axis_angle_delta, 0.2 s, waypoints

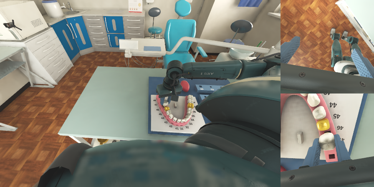R 327 -331 86, 0 0 -100, 29 96 0, 29. L 361 321 471, 0 0 -100, 0 -100 0, 110. Base. Head -30 48. Camera 97 -40 538, 58 -33 -74, -50 -87 0

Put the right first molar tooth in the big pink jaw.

right position: 0.0 0.0 -0.5; gripper: 2.0
left position: 0.0 0.0 0.0
base: 0.0 0.0 0.0
head: 0.2 -0.1
